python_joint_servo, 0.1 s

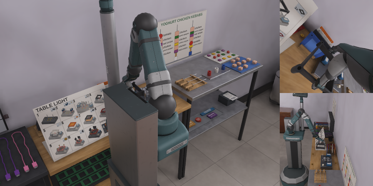R joints -73 29 124 -11 -15, 201 490 191, 16 -1 -99, 8 100 1, 96, tips 16 -18 120, 21 111 121, 4 110 123. Torso joints 733. Base. Camera -483 -672 1033, 46 70 -54, 83 -56 -3
arm.servo_j([-1.280, 0.505, 2.156, -0.191, -0.268])
arm.gripper.move(0.096)
arm.move_thumb(0.016, -0.018, 0.120)
arm.move_index(0.021, 0.111, 0.121)
arm.move_middle(0.004, 0.110, 0.123)
torso.move(0.733)
base.move(0.000, 0.000, 0.000)

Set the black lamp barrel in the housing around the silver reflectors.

arm.servo_j([-1.197, 0.487, 2.097, -0.112, -0.272])
arm.move_thumb(0.014, 0.003, 0.124)
arm.move_index(0.020, 0.093, 0.126)
arm.move_middle(0.004, 0.098, 0.125)
base.move(0.000, 0.000, 0.001)
